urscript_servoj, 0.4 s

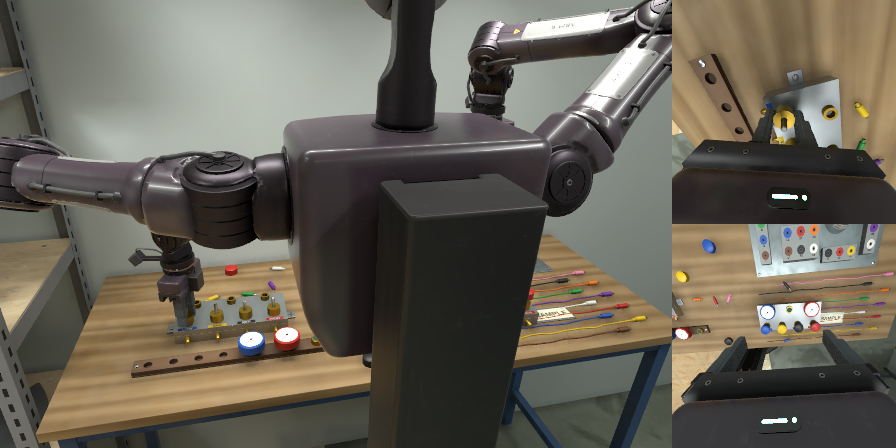R joints -12 132 25 117 -75 40 137, 405 -314 344, 0 0 -100, 0 -100 0, 110. L joints 99 68 -124 108 -64 -5 17, 408 345 56, 0 0 -100, 94 -34 0, 29. Torso joints 775. Base. Camera -478 201 673, 89 -19 -42, -21 -98 1
servoj([-0.2175, 2.3118, 0.4425, 2.0458, -1.3049, 0.6917, 2.3950]) # right
rq_move(0) # right
servoj([1.7249, 1.1942, -2.1611, 1.8808, -1.1225, -0.0798, 0.2999]) # left
rq_move(189) # left
set_torso([0.775])
set_base([0.000, 0.000, 0.0000])

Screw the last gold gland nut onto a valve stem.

servoj([-0.2107, 2.3173, 0.4449, 2.0408, -1.3120, 0.7025, 2.3895]) # right
servoj([1.7328, 1.1982, -2.1548, 1.8841, -1.1370, -0.0728, -0.6253]) # left
rq_move(202) # left
set_torso([0.771])
set_base([0.000, 0.000, 0.0004])
